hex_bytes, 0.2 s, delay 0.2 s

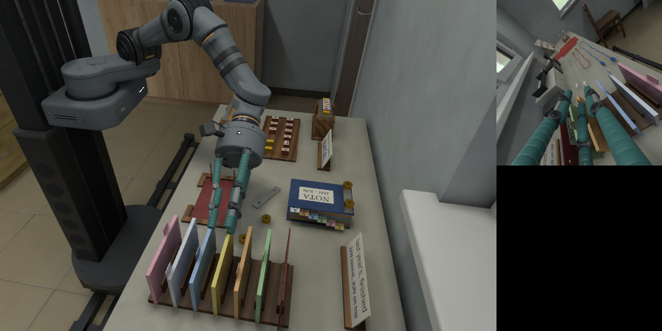R -36 466 415, -16 42 -89, -98 -1 18, 30. Base. Camera 655, 1 62 78, 100 -2 0

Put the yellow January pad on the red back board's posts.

7B57FF823800800800C49800800800
